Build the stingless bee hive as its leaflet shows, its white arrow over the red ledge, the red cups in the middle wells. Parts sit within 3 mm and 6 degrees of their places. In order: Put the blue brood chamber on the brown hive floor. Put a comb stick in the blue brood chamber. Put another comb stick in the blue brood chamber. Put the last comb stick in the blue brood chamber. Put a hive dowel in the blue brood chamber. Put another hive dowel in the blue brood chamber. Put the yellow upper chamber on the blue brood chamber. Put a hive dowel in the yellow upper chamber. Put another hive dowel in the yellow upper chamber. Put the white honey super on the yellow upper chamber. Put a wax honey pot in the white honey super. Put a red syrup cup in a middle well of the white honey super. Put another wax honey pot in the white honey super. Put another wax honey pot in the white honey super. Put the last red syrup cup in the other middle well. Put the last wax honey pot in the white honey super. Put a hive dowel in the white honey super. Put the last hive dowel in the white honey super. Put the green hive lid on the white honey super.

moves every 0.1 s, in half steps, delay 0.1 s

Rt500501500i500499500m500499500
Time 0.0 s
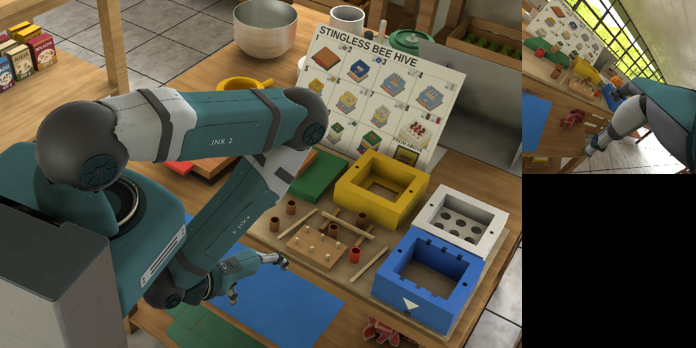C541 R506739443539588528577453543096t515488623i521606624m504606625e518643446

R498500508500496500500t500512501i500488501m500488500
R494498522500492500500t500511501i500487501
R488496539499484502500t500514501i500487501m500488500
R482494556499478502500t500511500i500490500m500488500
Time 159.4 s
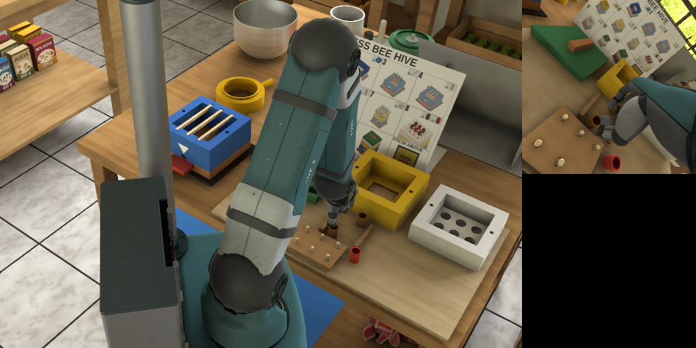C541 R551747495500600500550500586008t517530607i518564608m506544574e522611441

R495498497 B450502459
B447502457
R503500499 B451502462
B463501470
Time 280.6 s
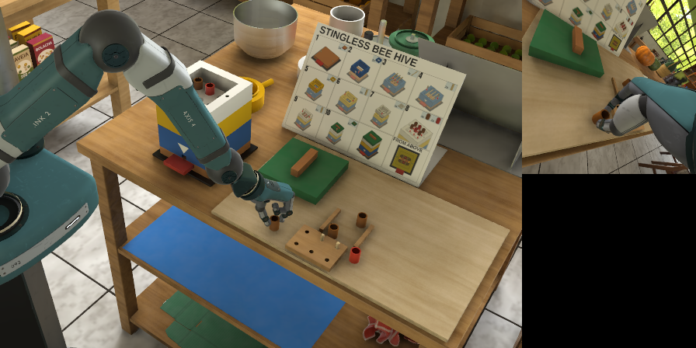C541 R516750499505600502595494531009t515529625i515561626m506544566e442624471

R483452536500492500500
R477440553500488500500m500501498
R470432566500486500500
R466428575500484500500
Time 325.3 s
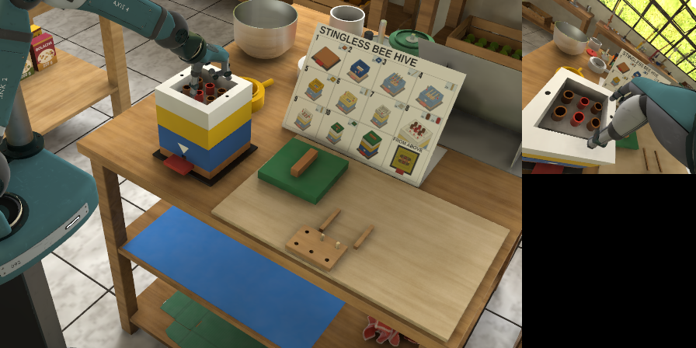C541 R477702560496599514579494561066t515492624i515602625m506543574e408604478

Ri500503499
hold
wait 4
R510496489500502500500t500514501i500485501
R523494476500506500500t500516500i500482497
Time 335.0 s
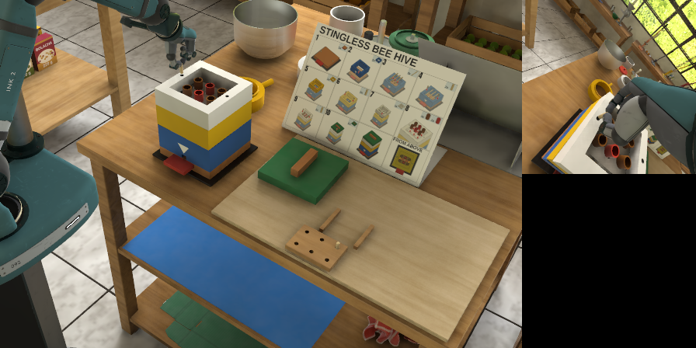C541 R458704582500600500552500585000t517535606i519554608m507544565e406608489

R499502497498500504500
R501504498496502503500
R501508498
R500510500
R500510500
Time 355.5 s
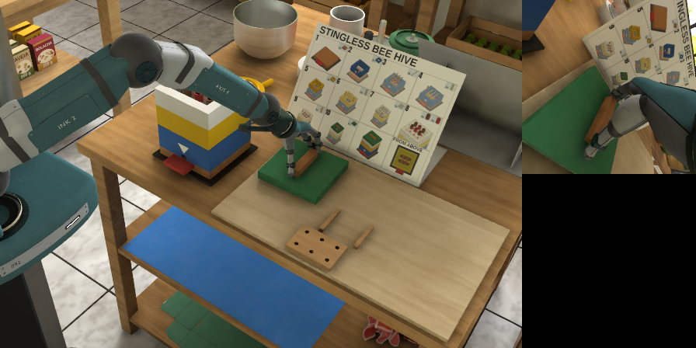C541 R535750550528595483556498583096t515487622i521606624m504603625e448648494

Rt501534505i499481504m500489501
Rm500488501
Rt501532505i499480504
hold
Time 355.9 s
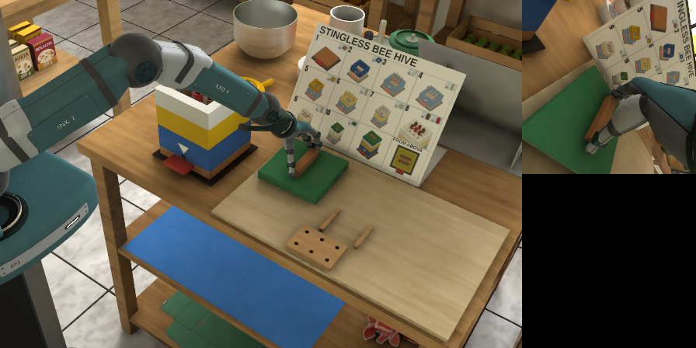C541 R535750550527595483556499583096t515490624i521604625m504602625e448648494

hold
R500496500
R500488500
R500478500
R500466500
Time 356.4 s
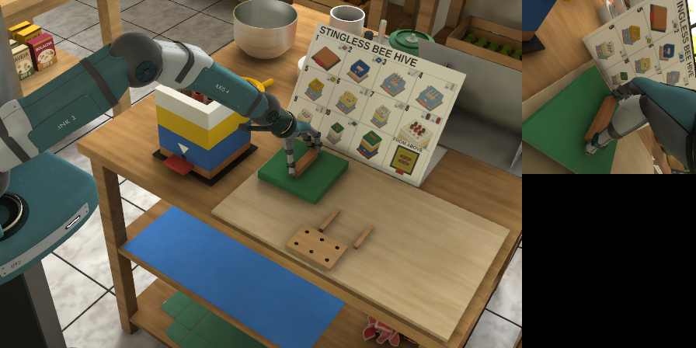C541 R535749550527595483556499583096t515491624i521604625m504602626e447646493

R500456500
R502446501
R500434500t502519498i500488501m500493499
R500414500t501511497i500492500m500495499
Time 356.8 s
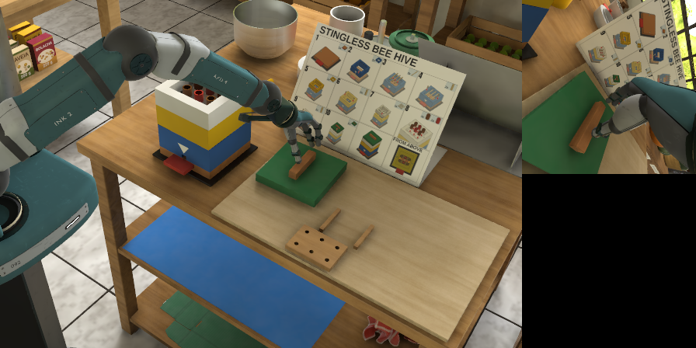C541 R535739550528595483556498583055t515519628i520586628m504591626e445640492

R499402502t499476497i501512497
R500432500t499484498i501515497m500495500
R500472500t499499498i501512497m500495500
Rt500497499i500501499m500495500
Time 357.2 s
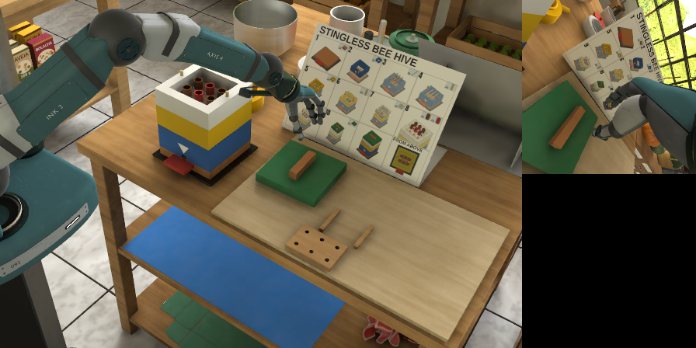C541 R535724550528595483556498583065t515509625i521594626m504585625e442634490

Rt500504500i500497500m500495500
Rt500504500i500495500m500495500
Rt500503500m500495500
Rt500503500i500496500m500495500
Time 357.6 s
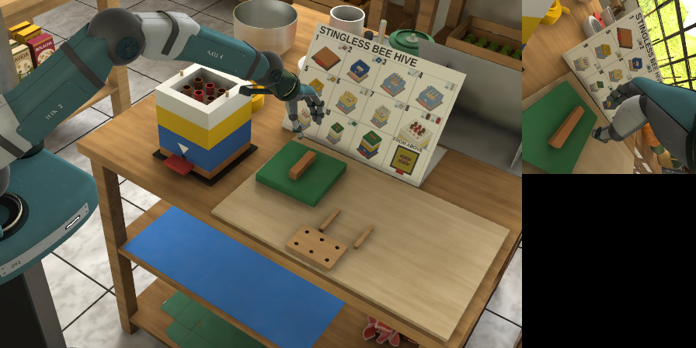C541 R535724550528595483556498583054t515516625i521590626m504579625e442634490

Rt500503500i500495500m500495500
Rm500495500
Rt500503500i500496500m500495500
Rt500504500i500495500m500495500
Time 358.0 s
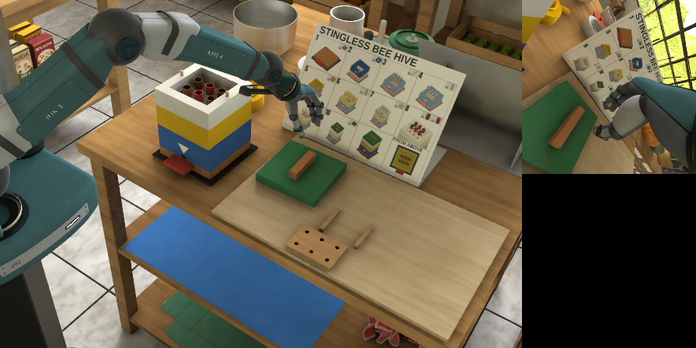C541 R535724550528595483556498583046t515519625i521585625m504573625e442634490

Rt500504500i500495500m500495500
Rt500504500i500495500m500495500
Rt500504500i500495500m500495500
Rt500505500i500495500m500495500
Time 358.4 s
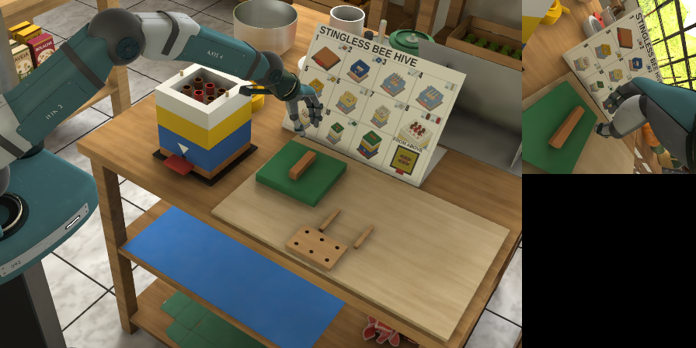C541 R535724550528595483556498583036t515523625i521579626m504567625e442634490

Rt500505500i500495500m500495500
Rt500505500i500495500m500495500
Rt500505500i500495500m500495500
Rt500505500i500494500m500495500
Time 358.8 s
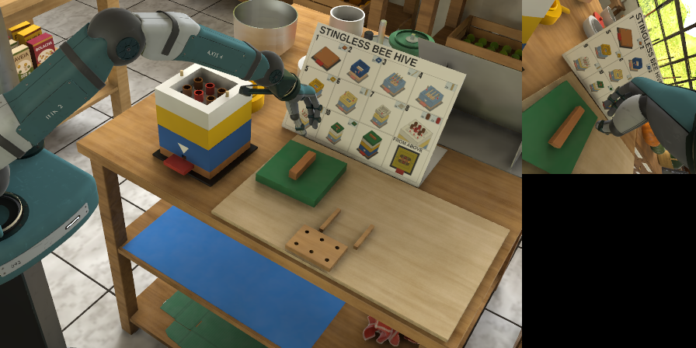C541 R535724550528595483556498583024t515528625i521573626m504561625e442634490

Rt500506500i500494500m500495500
Rt500506500i500494500m500495500
Rt500506500i500494500m500495500
Rt500506500i500494500m500495500
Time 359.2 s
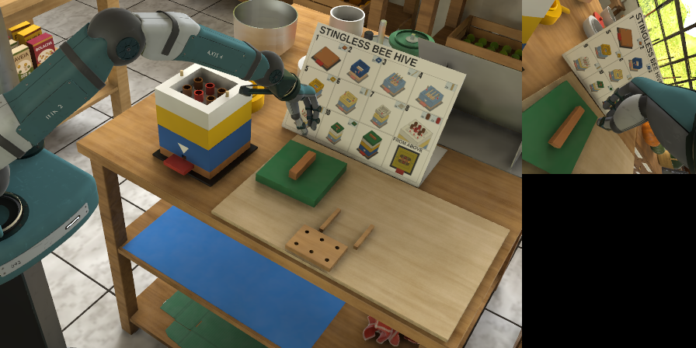C541 R535724550528595483556498583011t516535625i521566626m504555626e442634490

Rt499506500i500494500
Rt499506500i500494500
Rt499501500i500500501m500501500
Rt500486502i501515503m499512503
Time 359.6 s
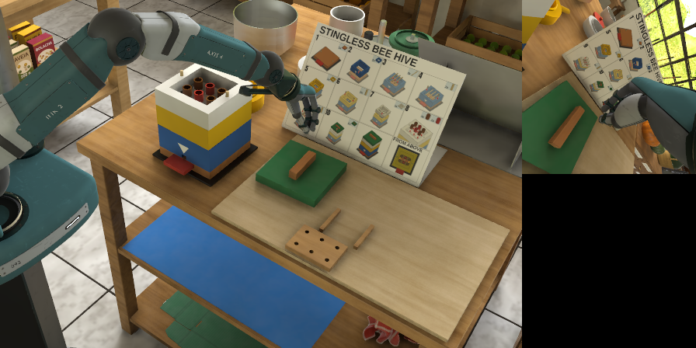C541 R535724550528595483556498583000t515541625i521559626m504551626e442634490

Rt500466502i500525503m499528504
Rt501460500i500538498m500546501
Rt501461496i499527497m501543497
Rt500475496i500522496m501528496
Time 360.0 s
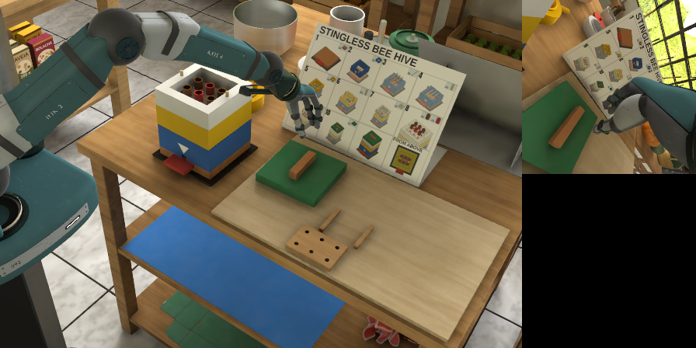C541 R535724550528595483556498583066t515508627i521591628m504587629e442634490

Rt500485497i500510498
Rm500504499
Rt500503501i500497501m500499500
R499504497502502501500t500512501i500492501m500489499
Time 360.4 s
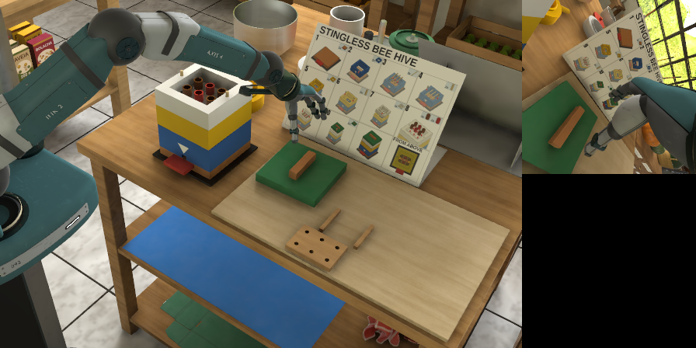C541 R535724550528595483556498583096t515488623i521605624m504606626e442634490

R500512496503506504500t500511501
R501520494506512505500t500505500m500491500
R501524494509516509500t500503499i500497499m500496500
R501524494512522512500t500501500i500501500m500499500
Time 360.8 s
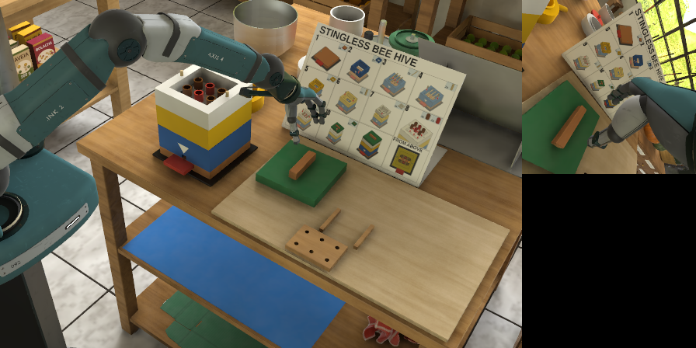C541 R535727550524596485561497579082t515499625i521597626m504594625e443635490

R502524492515526514500t500506501i500497501m500498500
R503522493515528514500t500501500i500497500m500499500
R502522492515528514500
R502520492515528514500
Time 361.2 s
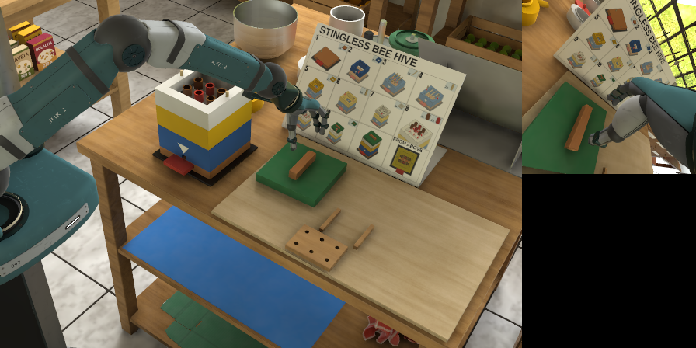C541 R535732549512599492574497567075t516502625i521593626m504592625e445638490

R502520492516526512500
R502520492514524511500
R501522494513522511500
R501524494509518509500
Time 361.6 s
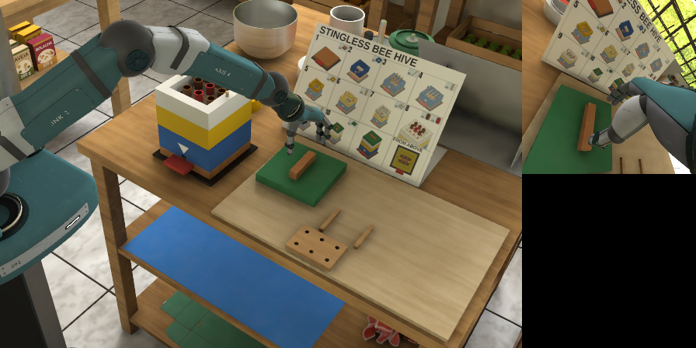C541 R535736547502600501586498552076t516501624i521592625m504592625e446640489

R501526494507514508500
R501524494506512505500
R500522496505508503500
R500514496502504501500
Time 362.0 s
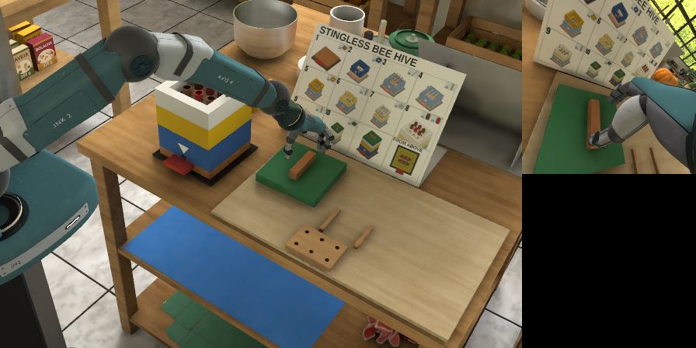C541 R535741547497600507591500543076t516501624i521592625m504592625e448643489

R499506497
hold
R500500500500500500500
hold
R500506500
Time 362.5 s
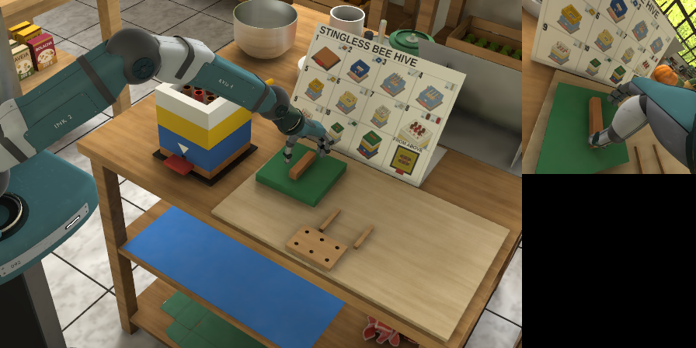C541 R535743546497600507591500542076t516501624i521592625m504592625e448643490

R500516500
R500524500
R500528500
R500526500502502501500
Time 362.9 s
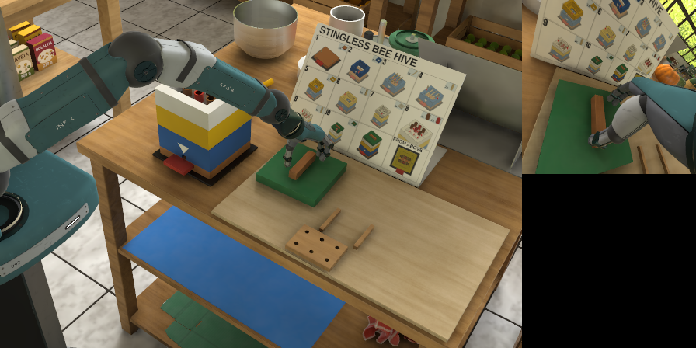C541 R535747546497600507591500542076t516501624i521592625m504592625e449646490

R500522500
R498514499500500500500
R498506499498498499500t500501500i500499500m500499500
R500500500496494498500
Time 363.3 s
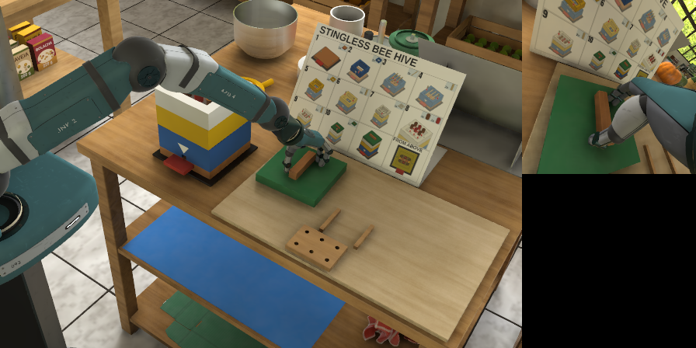C541 R535750547497600507591500541076t516501624i521592625m504592625e450648491

R499498502495490497500t500502500i500498500m500498500
R499498502491486496500t500505500i500497500
R499498502489484495500t499502500i500498500
R499500502487480494500t500504500i500498500m500499500
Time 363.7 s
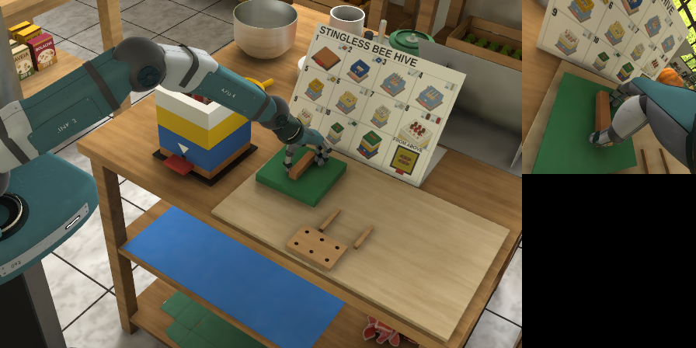C541 R535750547499600501587500549071t516504624i521590625m504591625e450648491

R498500504486478491500t499508500i500495500m500497500
R498500504486474489500t499513500i500492500m500495500
R496498505484472488500t499515500i500490501m500494500
R496498505484470488500t499513499i500490500m500494499
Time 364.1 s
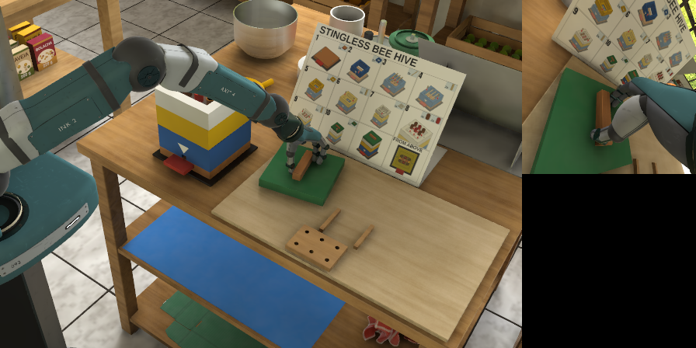C541 R535750547507599491577500564057t517513625i520584625m504586625e449648492

R496500505485470486500t499511499i500490500m500493500
R496500505485470484500t499509499i501490499m500493500
R496500505485470481500t499509499i501491499m500493500
R494500504486472482500t498508499i501492499m500495500
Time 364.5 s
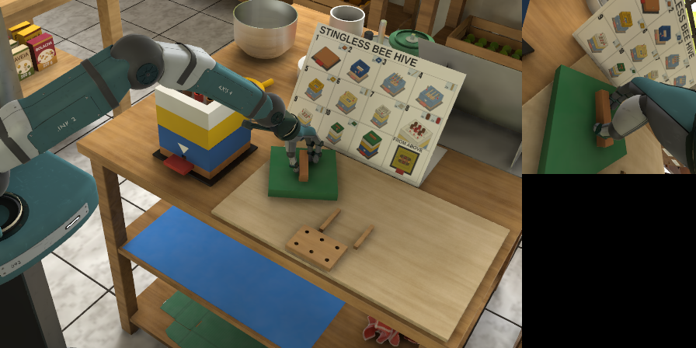C541 R535750547521596483562500579040t517522624i521576625m504578625e448647492

R495500502486474482500t498505499m500496499
R495500502488476483500t498502500i500496500m500498500
R495502502491478482500
R495502502493482483500t499501500i500499500
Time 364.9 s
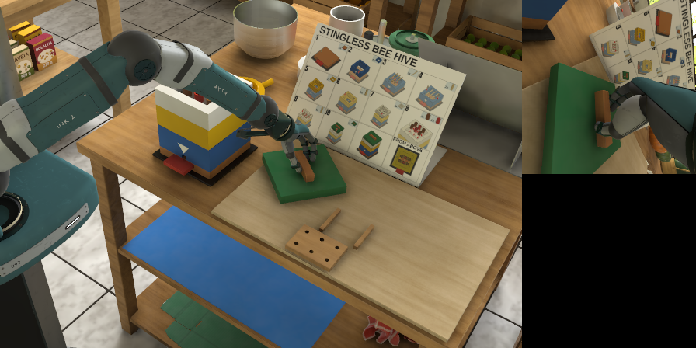C541 R535750547536591480548500588037t517523624i521574625m505574625e447646493

R495502502492484485500t500501500i501500500
R495502502493486488500m500499500
R495502502494488488500i501499500
R496502503495492491500
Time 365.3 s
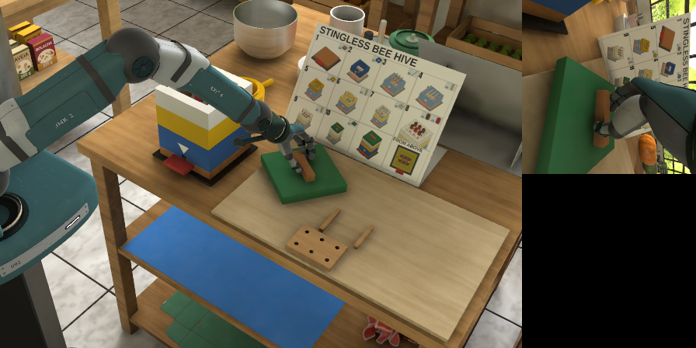C541 R535750547547586481539500592037t519522624i521576625m505573625e447644493

R496502503497496496500
Rt497502499
Rt496503499i501497499
Rt496501499i501499499m500502500
R499502502501502503500t496500500i501500500m500503500
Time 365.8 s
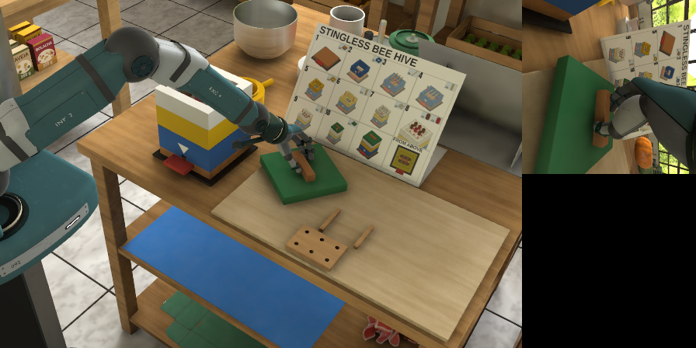C541 R535750547549585481537500593037t519522624i521575625m505573625e446644493

R499500502505506504500t496500500
R502500501507512508500t496500500i501500500m500501500
R502498501512516512500
R504498500515522514500
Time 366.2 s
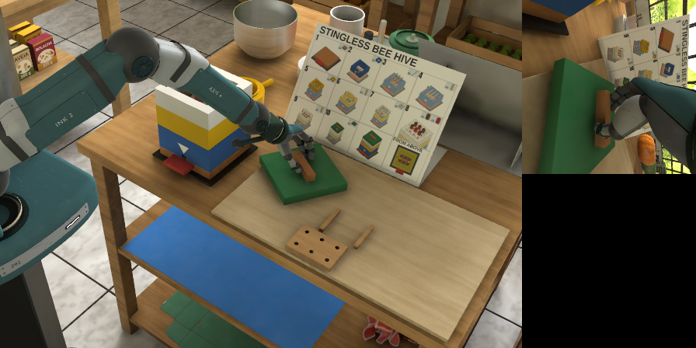C541 R535750547543588481543498590040t516521624i522576625m505576625e447645493

R504498500518526518500
R503500499520528519500t500501500i499500500
R504498500520528519500t501500500
R504498497520530519500t502499500
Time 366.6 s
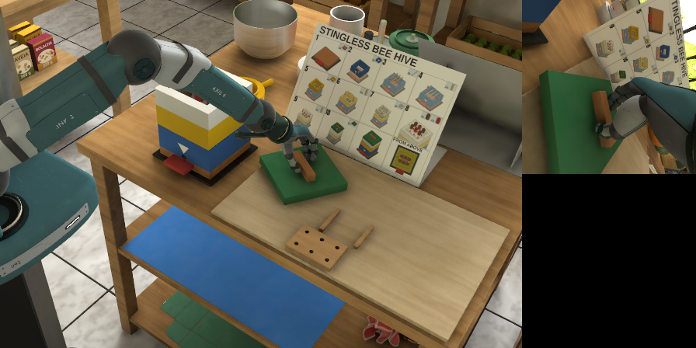C541 R535750548529595487560493580039t514522624i521576625m505576625e448646492

R504498497520530519500t501497500i500501500
R504500497518530518500t500496500m500501500
R504500497518530518500
R504500497518530518500i500500501
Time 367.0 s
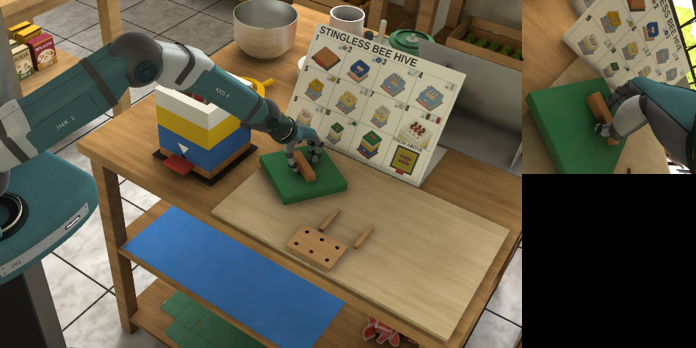C541 R535750547514599495576492564043t515519624i521576625m505576625e449646492

R504500497519530516500
R504500497517528515500
R502502496515524514500
R502500496512522512500
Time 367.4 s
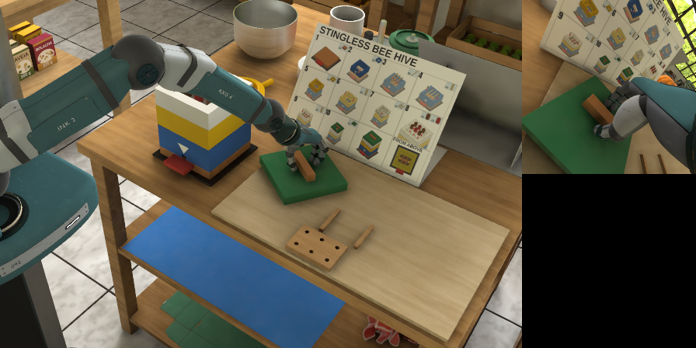C541 R535750547502600506589495546044t515518624i521576626m504577625e449647491

R501500498511518510500
R501500498508512506500
R501500498505508504500
R501498498503506504500
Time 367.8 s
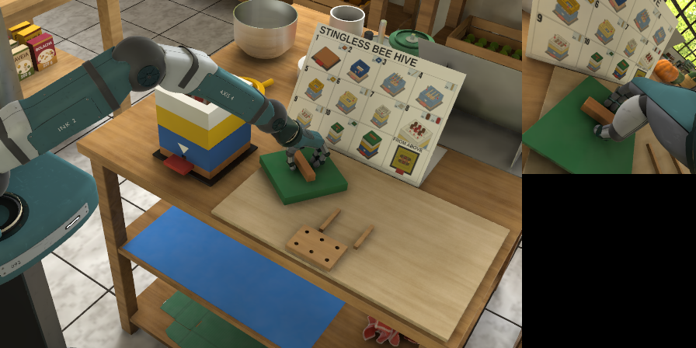C541 R535751547497599513593498535044t515518624i521576626m504577625e450648491

hold
hold
R500500500t500502501i500497500m500498501
Rt500505501i500494500m500496501
Rm500495500
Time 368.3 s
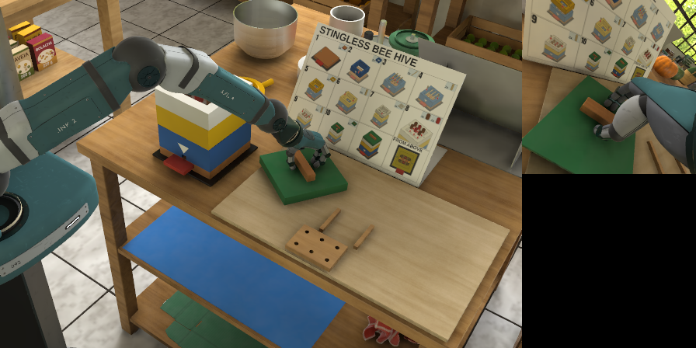C541 R535750547496599514594499534042t515518624i521575626m504576625e450648491

Rt500505500i500494500m500494500
Rt500505500i500494500m500494500
Rt500505500i500494500m500495500
Rt500505500i500494500m500494500
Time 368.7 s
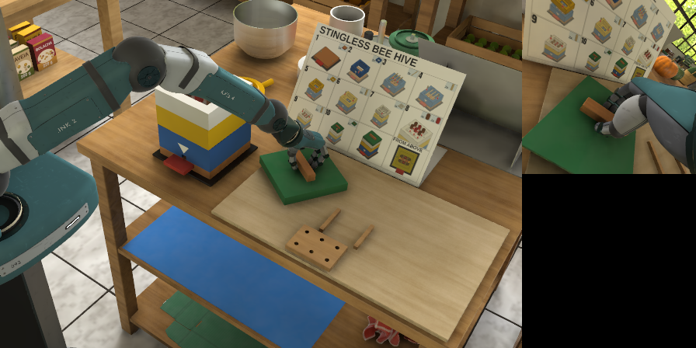C541 R535750547496599514594499534029t515525625i521567626m505569626e450648491

Rt500505500i500493500m500494500
Rt500501500i500493500m500494500
Ri500493500m500494500
Ri500499499m500494499
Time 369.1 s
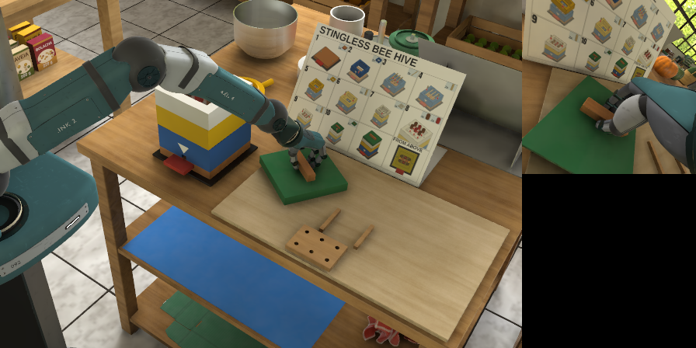C541 R535750547496599514594499534020t515527625i521561626m505562626e450648491

Rt500509498i500494498m500498499
Rt501518495i499490496m500498498
Rt502525492i499485494m500495497
Ri499484494m500494497
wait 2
R500494500
R500486500
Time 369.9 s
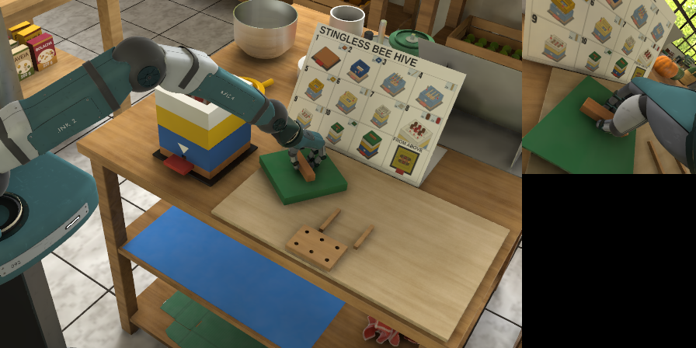C541 R535750547496599514594499534017t515529624i521560626m504561625e450648491

R500476500
R498466499
R496456500
R492448503500498500500
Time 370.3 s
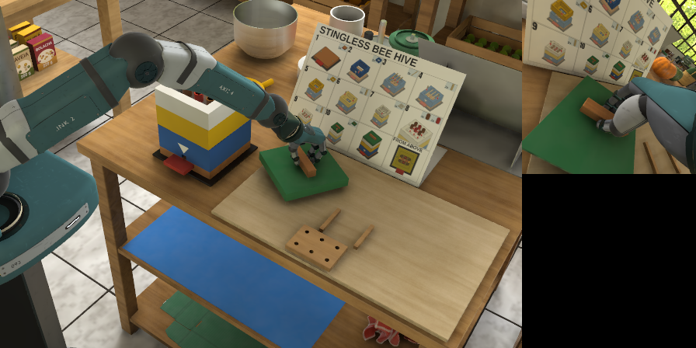C541 R535744547496599514594499534017t515529624i521559626m504561625e448644490

R485434504
R481416506500498500500
R479402507500498500500
R476396508500496500500
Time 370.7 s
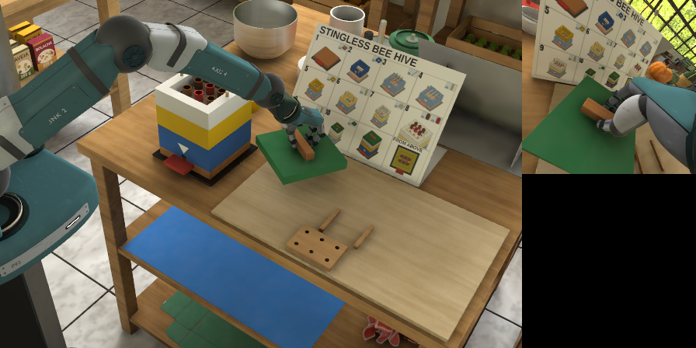C541 R532729549496599514594498535017t515529624i521559626m504561625e443634488

R476394508
R476392508500496500500
R476396508
R476404508499496502500
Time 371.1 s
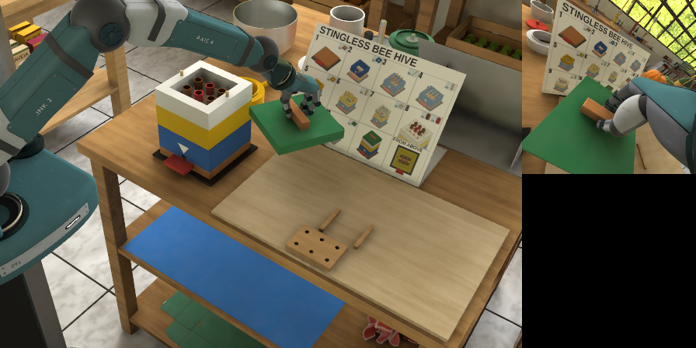C541 R527708550496599514593498537017t515529624i521559626m504561625e435623484

R471418510499496502500
R463432513500494500500
R444450519500492500500
R426464524500490500500
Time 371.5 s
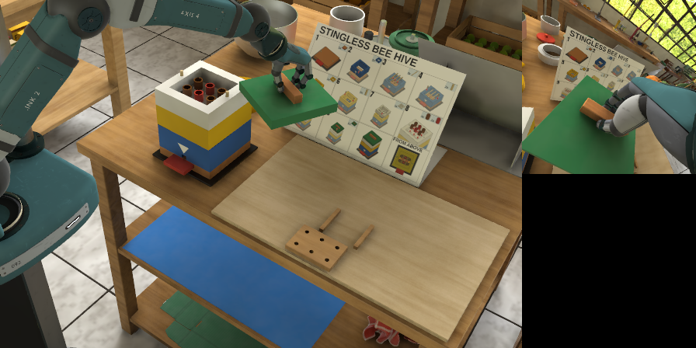C541 R519694553496599514591498541017t514529624i521559626m504561625e427616482

R410480530499486502500t504523492
R401490534499484502500
R398496537500484500500
R398496537500482500500
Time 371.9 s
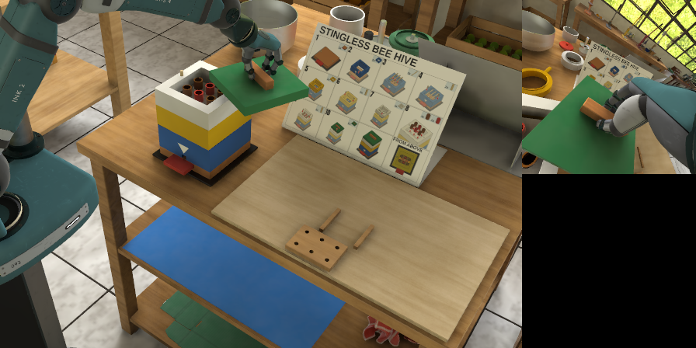C541 R500691559494599513586498550017t515529624i521560626m504561625e417609481

R398496535499482502500
R399496533499482502500
R409496532499484502500
R419496530500486500500
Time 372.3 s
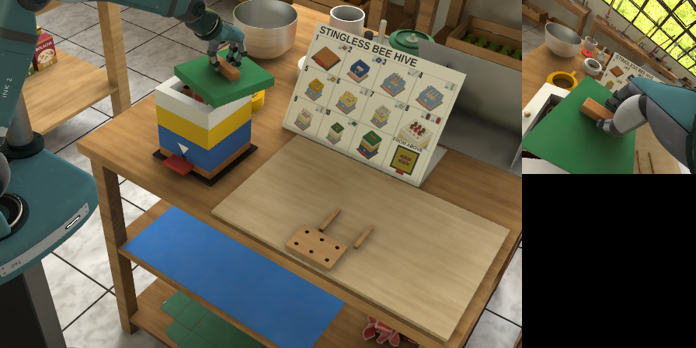C541 R480691566493599512580499560017t515529624i521560626m504561625e408605479

R434498526500488500500
R446498520500490500500
R460496514499492502500
R471496508
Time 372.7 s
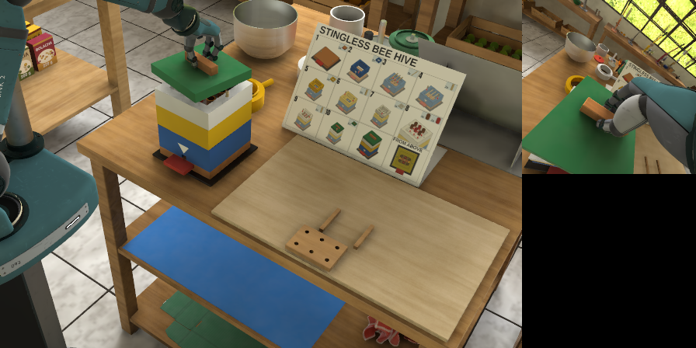C541 R469691570492599511575499566017t515529624i521560626m504561625e404603479

R484498506500498500500
hold
R499498502500500500500
hold
